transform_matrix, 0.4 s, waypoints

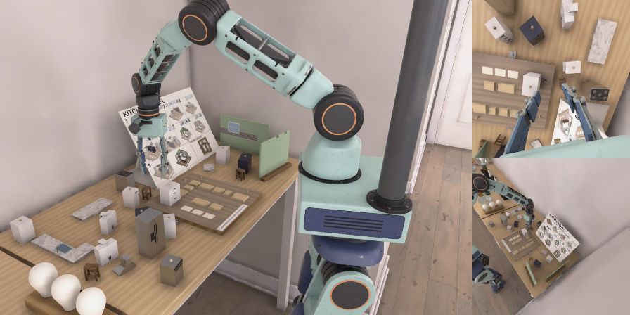R 559 -204 121, 0 0 -100, 100 6 0, 54. Base. Camera 137 843 662, 13 -90 -41, -99 -15 1
matrix: -0.059 0.998 0.000 0.559 0.998 0.059 0.001 -0.204 0.001 0.000 -1.000 0.121; gripper: 0.054
base: 0.000 0.000 0.000

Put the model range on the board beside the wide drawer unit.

base: 0.015 0.002 0.000
